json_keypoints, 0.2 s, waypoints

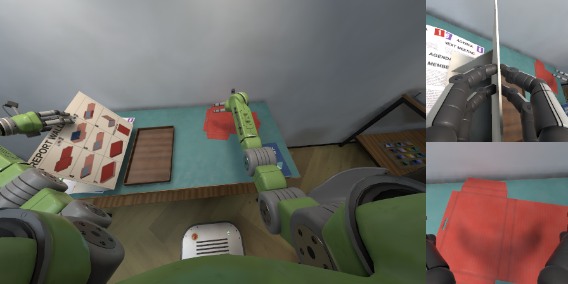R 796 -175 113, 67 -2 -74, -2 -100 0, 126, tips 18 -101 127, 18 102 129, -18 102 129, -18 -102 129. L 598 592 285, 73 -39 -56, -4 -84 54, 0, tips 18 7 146, 18 -5 145, -18 -6 145, -18 7 146. Base. Head -5 55. Camera 106 -4 739, 57 -5 -82, -9 -100 0
{"right": {"points": [715.6, -173.1, 202.7, 797.0, -101.9, 113.1, 794.4, -248.0, 113.7], "thumb": [18.4, -101.0, 127.1], "index": [18.4, 101.7, 129.0], "middle": [-18.4, 101.7, 128.9], "ring": [-18.4, -101.7, 128.9]}, "left": {"points": [510.5, 638.7, 352.2, 597.3, 583.2, 289.9, 598.0, 600.1, 279.1], "thumb": [18.3, 7.2, 145.7], "index": [18.4, -4.9, 145.0], "middle": [-18.4, -5.5, 145.4], "ring": [-18.4, 6.7, 145.8]}, "base": [0.0, 0.0, 0.000], "head": [-0.088, 0.959]}

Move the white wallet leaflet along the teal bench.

{"right": {"points": [716.1, -172.5, 202.8, 797.3, -101.0, 113.2, 794.8, -247.1, 113.5], "thumb": [18.4, -101.5, 127.1], "index": [18.4, 102.0, 128.7], "middle": [-18.4, 102.0, 128.7], "ring": [-18.4, -102.0, 128.7]}, "left": {"points": [508.4, 649.4, 343.0, 596.0, 594.9, 280.8, 596.4, 612.3, 269.6], "thumb": [18.4, -19.8, 128.0], "index": [18.4, 29.1, 122.0], "middle": [-18.4, 29.6, 119.7], "ring": [-18.4, -29.4, 119.7]}, "base": [-0.4, -0.2, 0.000], "head": [-0.090, 0.959]}
